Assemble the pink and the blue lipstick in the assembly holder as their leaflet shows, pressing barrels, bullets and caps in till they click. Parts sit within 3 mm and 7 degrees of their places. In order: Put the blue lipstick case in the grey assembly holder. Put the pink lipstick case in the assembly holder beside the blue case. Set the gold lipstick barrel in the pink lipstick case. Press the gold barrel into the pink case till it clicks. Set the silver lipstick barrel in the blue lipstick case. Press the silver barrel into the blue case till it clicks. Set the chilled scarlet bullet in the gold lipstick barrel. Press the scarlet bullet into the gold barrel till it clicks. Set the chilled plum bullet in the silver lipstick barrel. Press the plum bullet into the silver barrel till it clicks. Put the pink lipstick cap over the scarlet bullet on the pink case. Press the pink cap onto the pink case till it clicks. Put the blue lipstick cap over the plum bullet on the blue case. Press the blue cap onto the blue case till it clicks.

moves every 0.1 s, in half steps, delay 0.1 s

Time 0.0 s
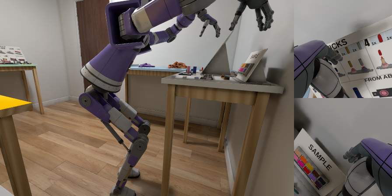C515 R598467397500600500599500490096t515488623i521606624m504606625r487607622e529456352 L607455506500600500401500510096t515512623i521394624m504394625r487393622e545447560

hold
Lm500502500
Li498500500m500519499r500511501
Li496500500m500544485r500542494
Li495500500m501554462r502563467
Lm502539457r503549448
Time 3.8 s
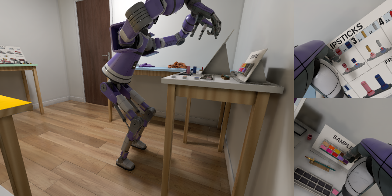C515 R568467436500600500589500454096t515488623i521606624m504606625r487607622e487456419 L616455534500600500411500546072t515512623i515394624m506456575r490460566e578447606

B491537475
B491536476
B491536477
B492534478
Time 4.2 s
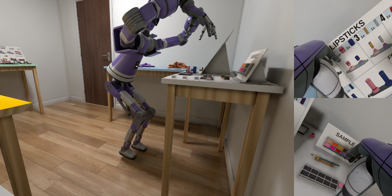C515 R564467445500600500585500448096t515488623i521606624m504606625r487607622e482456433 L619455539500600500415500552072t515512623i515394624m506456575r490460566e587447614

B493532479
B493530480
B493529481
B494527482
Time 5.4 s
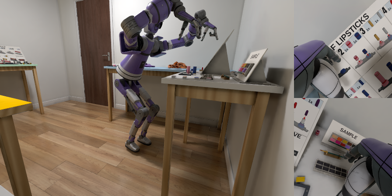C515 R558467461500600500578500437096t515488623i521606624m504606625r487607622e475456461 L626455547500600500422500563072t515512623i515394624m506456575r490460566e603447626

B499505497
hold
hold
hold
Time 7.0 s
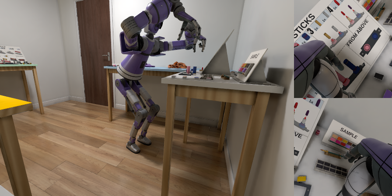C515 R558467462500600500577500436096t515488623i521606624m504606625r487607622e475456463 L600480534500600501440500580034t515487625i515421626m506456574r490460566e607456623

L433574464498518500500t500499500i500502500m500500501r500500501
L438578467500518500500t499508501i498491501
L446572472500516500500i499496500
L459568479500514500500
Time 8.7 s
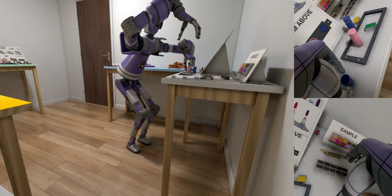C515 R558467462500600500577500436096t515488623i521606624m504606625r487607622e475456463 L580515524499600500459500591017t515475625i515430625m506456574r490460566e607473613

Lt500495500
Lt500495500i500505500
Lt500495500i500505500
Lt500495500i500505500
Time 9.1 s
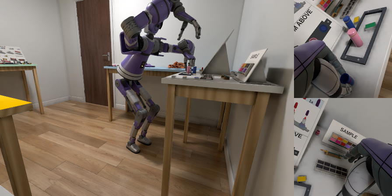C515 R558467462500600500577500436096t515488623i521606624m504606625r487607622e475456463 L580515524499600500459500591010t515470625i515435625m506456574r490460566e607473613

Lt500496499i500504499
Lt500492497i501508497m500500497r500500497
L500498500t501490496i502510496
L502482502502502500500m500500497r500500497
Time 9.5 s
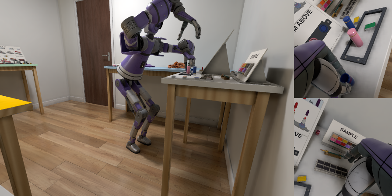C515 R558467462500600500577500436096t515488623i521606624m504606625r487607622e475456463 L580515524499600500459500591007t515469625i515437625m506456574r490460565e607473613

L503462506t501488497i501510497m500500497r500500497
L510446517500504500500m500500497r500500497
L518438532498506500500m500500497r500500497
L529444557500506500500i502511497m500500497r500499497
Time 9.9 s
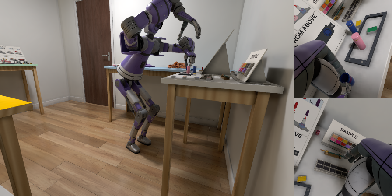C515 R558467462500600500577500436096t515488623i521606624m504606625r487607622e475456463 L581508526500600501460499592007t515468624i515437625m506456570r490460561e608470615

L540456576500506500500i502512497m500500497e487474592
L545472585500508500500m500500497r500499498
L547486587500508500500
L549496591502508502500m500500497r500499498
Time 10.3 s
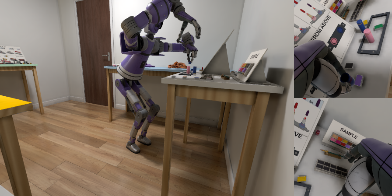C515 R558467462500600500577500436096t515488623i521606624m504606625r487607622e475456463 L591498543500600500466500594007t515468624i515437625m507456565r490459558e603465640

L547500591502506502500
L547504591500506500500
L547508587500508500500
L542514579500506500500
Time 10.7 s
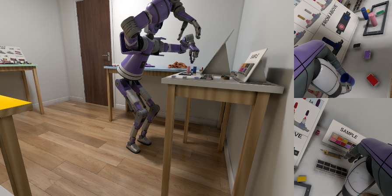C515 R558467462500600500577500436096t515488623i521606624m504606625r487607622e475456463 L601498563499600500471500596007t515468624i515437625m507456563r490458556e592465662

L536522566502506500500
L526530545
L516532528502502500500
L506520513500502500500
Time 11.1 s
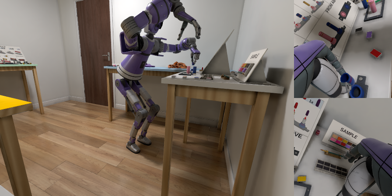C515 R558467462500600500577500436096t515488623i521606624m504606625r487607622e475456463 L608503576499600501474499597007t515468624i515437625m507456563r490458556e584464671

L500506504
hold
hold
L502512500
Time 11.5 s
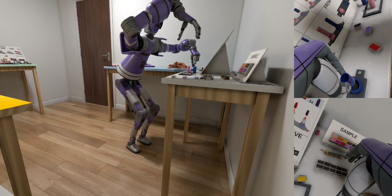C515 R558467462500600500577500436096t515488623i521606624m504606625r487607622e475456463 L609505577499600501475499597007t515468624i515437625m507456563r490458556e583464671

L502524500498500500500
L502524502
L500518500
L500514500
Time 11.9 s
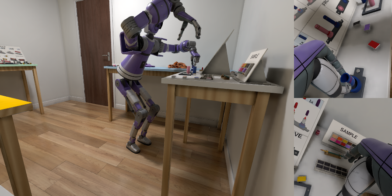C515 R558467462500600500577500436096t515488623i521606624m504606625r487607622e475456463 L609509577499600500475500597007t515468624i515437625m507456563r490458556e583464672

L500514500
L500518500
L500520500
L500512500
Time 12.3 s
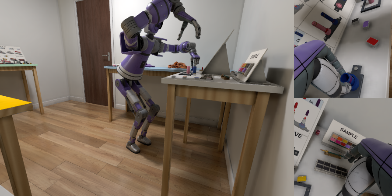C515 R558467462500600500577500436096t515488623i521606624m504606625r487607622e475456463 L609512577499600500475500597007t515468624i515437625m507456563r490458556e583465672

hold
hold
L500500500t501494499i501506499
L500498498t500501500i500501500
Li500499500
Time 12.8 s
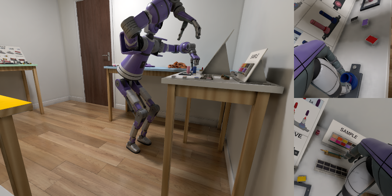C515 R558467462500600500577500436096t515488623i521606624m504606625r487607622e475456463 L609513577499600500475500597008t515469625i515436626m507456563r490458556e583465672

Lt500501500i500498500
Lt500501500i500498500
Lt500502500i500497500
L502498500t500510500i500492500m500501504r500501504
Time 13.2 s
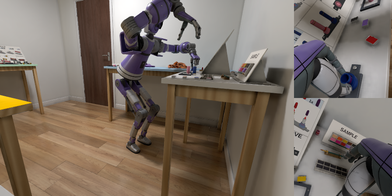C515 R558467462500600500577500436096t515488623i521606624m504606625r487607622e475456463 L609513577499600500475500597011t515471625i515434626m507456563r490458556e583465672

L502496500500498500500i500492500m500501507r500502506
L500478500500490498500m500500508r500502506
L498456498500482496500m500500506r500501505
L497436490497474494500m500500504r500500504
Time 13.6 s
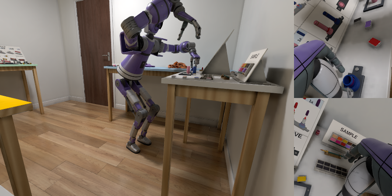C515 R558467462500600500577500436096t515488623i521606624m504606625r487607622e475456463 L609509577501600499468501595024t515480625i515426626m507457571r490460563e583464672

L497426478497468494500
L495430460497464494500m500500502
L495438444497462492500e559498436
L493454428497462492500
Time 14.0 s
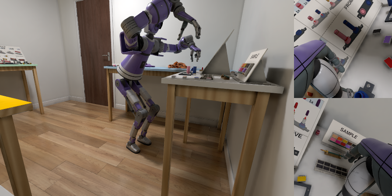C515 R558467462500600500577500436096t515488623i521606624m504606625r487607622e475456463 L608493569506600498445505583024t515481625i515426626m507457574r490460566e590464663

L492470418497462492500e571492393
L489488413497462494500e566494379
L491496410495462493500e553490371
L491500412495464493500
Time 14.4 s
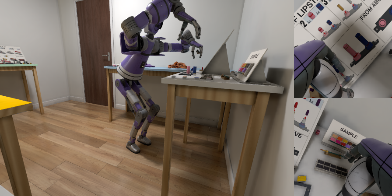C515 R558467462500600500577500436096t515488623i521606624m504606625r487607622e475456463 L607490553511599498426509567024t515481625i515426626m507457574r490460566e602463644

L490504417497466492500
L492512433497472494500
L494512450498478496500
L497508472500486498500
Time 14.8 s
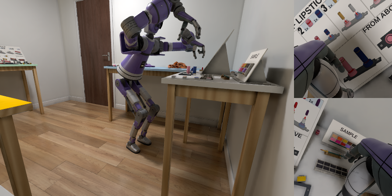C515 R558467462500600500577500436096t515488623i521606624m504606625r487607622e475456463 L605491536516599499413515547024t515481625i515426626m507457574r490460566e607462618

L499504492500496498500
hold
hold
hold
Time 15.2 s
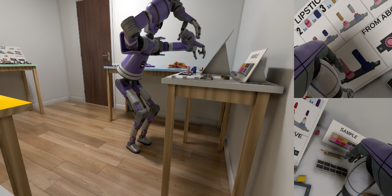C515 R558467462500600500577500436096t515488623i521606624m504606625r487607622e475456463 L605491534517599499412516544024t515481625i515426626m507457574r490460566e607462612

B500499500
B501496501
B501494503
B501492504
B501490504
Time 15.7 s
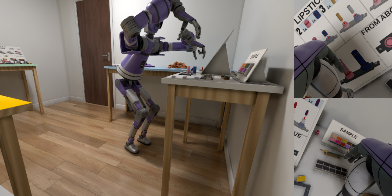C515 R558467461500600500577500437096t515488623i521606624m504606625r487607622e475456462 L604491533517599499411516544024t515481625i515426626m507457574r490460566e607462612

B502487505
B503485506
B503483507
B503480508
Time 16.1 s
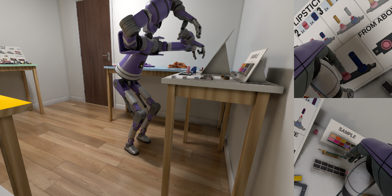C515 R557467458500600500578500438096t515488623i521606624m504606625r487607622e474456457 L603491531517599499411516542024t515481625i515426626m507457574r490460566e604462609

B503478509
B504477510
B504475511
B504473511
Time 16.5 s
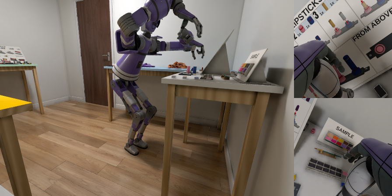C515 R556467451500600500580500440096t515488623i521606624m504606625r487607622e473456446 L599491525517599500409516539024t515481625i515426626m507457574r490460566e597462603

B505471512
B505470512
B505468513
B505467513
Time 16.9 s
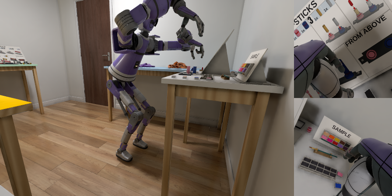C515 R554467443500600500582500443096t515488623i521606624m504606625r487607622e472456437 L595491519517599501408516537024t515481625i515426626m507457574r490460566e591462597

B506466514
B506464515
B506463515
B506462515
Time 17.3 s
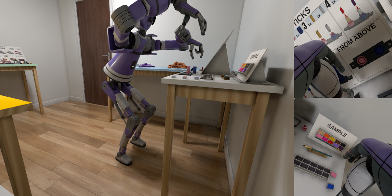C515 R553467433500600500584500446096t515488623i521606624m504606625r487607622e471456424 L591491511517599501407516533024t515481625i515426626m507457574r490460566e584462589

B506462516
B506461516
B507461516
B507461516
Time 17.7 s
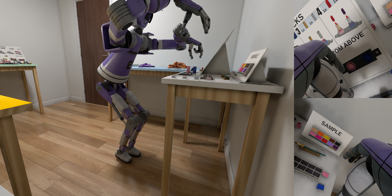C515 R552467421500600500587500451096t515488623i521606624m504606625r487607622e470456405 L585491500517599502405516528024t515481625i515426626m507457574r490460566e573462576

B507460517
B506459517
B506460516
B507461516
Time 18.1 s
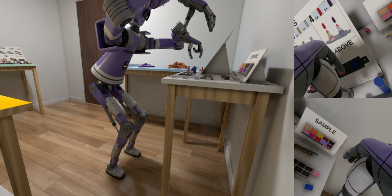C515 R552467410500600500589500455096t515488623i521606624m504606625r487607622e471456393 L582492491517599503404516523024t515481625i515426626m507457574r490460566e567462568

B507461516
B506461516
B506462515
B506463515
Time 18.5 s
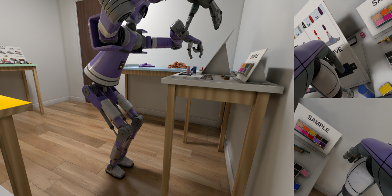C515 R552467397500600500592500460096t515488623i521606624m504606625r487607622e472456373 L577492479517599504403516518024t515481625i515426626m507457574r490460566e557462554

B506465515
B506466515
B506466514
B505467513
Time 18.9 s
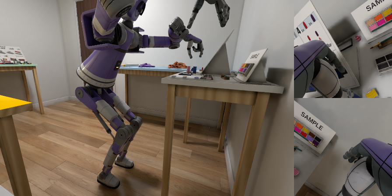C515 R553467387500600500593500464096t515488623i521606624m504606625r487607622e474456359 L574492470516599505402516513024t515481625i515426626m507457574r490460566e551462544

B505469512
B505470512
B504473512
B504474511
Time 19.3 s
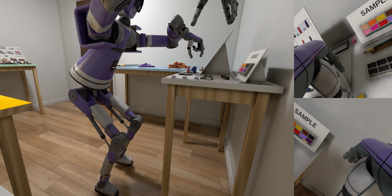C515 R554467378500600500595500468096t515488623i521606624m504606625r487607622e476456348 L572492462516599505402516510024t515481625i515426626m507457574r490460566e546462535

B504476510
B504478509
B503479508
B503481507
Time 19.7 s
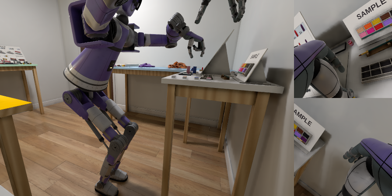C515 R555467371500600500596500471096t515488623i521606624m504606625r487607622e478456339 L571492456516599506401516507024t515481625i515426626m507457574r490460566e543462528

B502484507
B502487506
B502489505
B502491504
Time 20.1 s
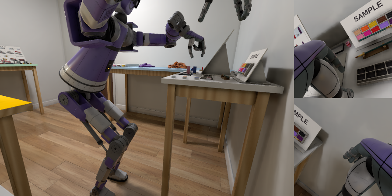C515 R555467367500600500596500473096t515488623i521606624m504606625r487607622e480456334 L570491451516599506401516505024t515481625i515426626m507457574r490460566e541462524

B501493503
B500495502
hold
hold
